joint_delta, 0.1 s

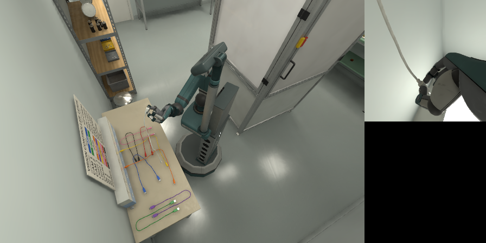R joints -88 -9 124 -67 -108, 110 498 678, 59 46 67, -74 63 22, 2, tips 17 34 106, 18 57 108, 7 45 63. Torso joints 621. Base. Camera -272 778 1283, 30 -45 -84, -83 -56 1

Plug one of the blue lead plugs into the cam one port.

R521507504476498498t500505497i501496498m500500501 B500500500
